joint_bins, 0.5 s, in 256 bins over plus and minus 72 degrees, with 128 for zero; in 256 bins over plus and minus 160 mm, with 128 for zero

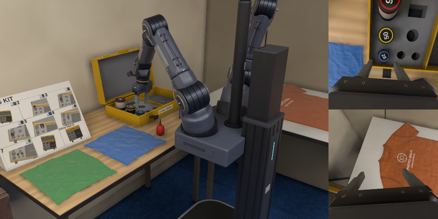R joints 52 -23 -2 117 -28 43 26, 196 -543 323, 15 -47 -87, -94 -35 3, 110. L joints -26 48 -8 94 -22 43 38, 495 50 112, 9 0 -100, 2 -100 0, 62. Torso joints 504. Base. Camera -681 1276 778, 59 -71 -38, -77 -64 0

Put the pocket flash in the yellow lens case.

112 121 129 145 134 124 110 255 125 119 127 141 127 125 131 143 128 128 128 128
